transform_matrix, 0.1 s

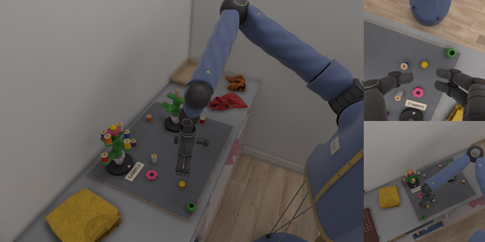R 665 -45 151, 0 0 -100, 1 100 0, 45, tips 0 -35 159, 15 33 160, -15 33 160. Base. Camera 595 651 987, 10 -75 -65, -98 -17 4
matrix: -1.000 0.012 -0.005 0.665 0.012 1.000 0.003 -0.045 0.005 0.003 -1.000 0.151; gripper: 0.045; thumb: 0.000 -0.035 0.159; index: 0.015 0.033 0.160; middle: -0.015 0.033 0.160
base: 0.000 0.000 0.000

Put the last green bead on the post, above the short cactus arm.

matrix: -0.999 -0.036 -0.006 0.645 -0.036 0.999 0.007 -0.001 0.006 0.008 -1.000 0.133
